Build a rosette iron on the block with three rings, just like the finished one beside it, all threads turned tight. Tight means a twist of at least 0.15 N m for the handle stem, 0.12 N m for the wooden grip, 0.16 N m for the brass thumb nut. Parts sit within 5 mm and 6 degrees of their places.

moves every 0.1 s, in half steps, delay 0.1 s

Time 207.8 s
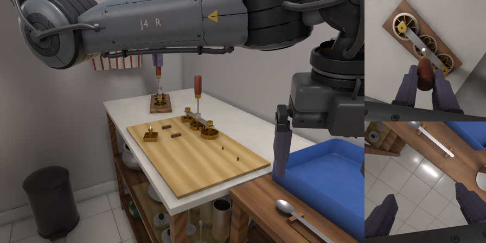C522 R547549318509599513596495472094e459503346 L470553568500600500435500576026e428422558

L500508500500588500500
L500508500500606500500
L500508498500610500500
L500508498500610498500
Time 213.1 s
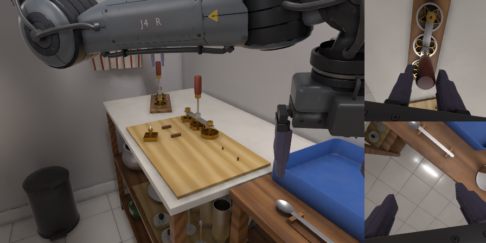C522 R547549318509599513596495472094e459502346 L470553568500600500599500516037e429421557

L500500500500398502500
L500500500500398500500
L500500500500396500500
L500500500498396500500
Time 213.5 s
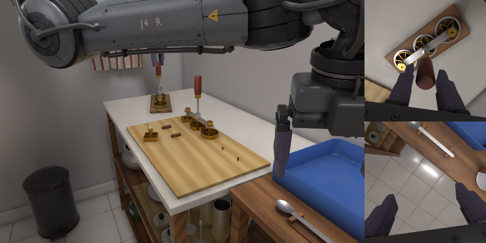C522 R547549318509599513596495472094e459502346 L471553568500600500558500581037e429421558

L500500500500396500500
L500500500500396500500
L502500500500398500500
L500500500500398500500
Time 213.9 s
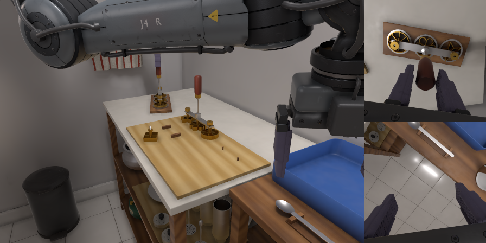C522 R547549318509599513596495472094e459502346 L471553568500600500473500596037e428422558

L498500500500404500463
L498500500500440500500
L500500500
L502500500500498500500
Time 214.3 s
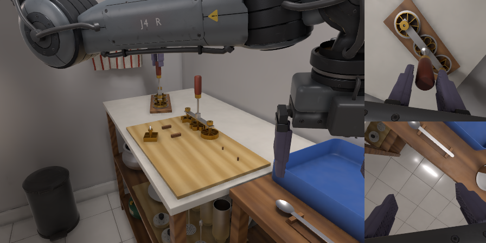C522 R547549318509599513596495472094e459502346 L470553568500600500426500568037e428422558

hold
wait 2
L500504500
L500508500500506500500
L500508500500546500500
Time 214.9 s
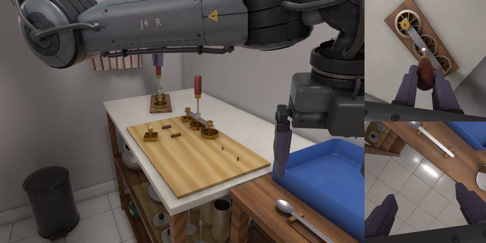C522 R547549318509599513596495472094e459502346 L470553568500600500426500567026e428422558

L500508500500588500500
L500508500500606500500
L500508498500610500500
L500508498500610500500
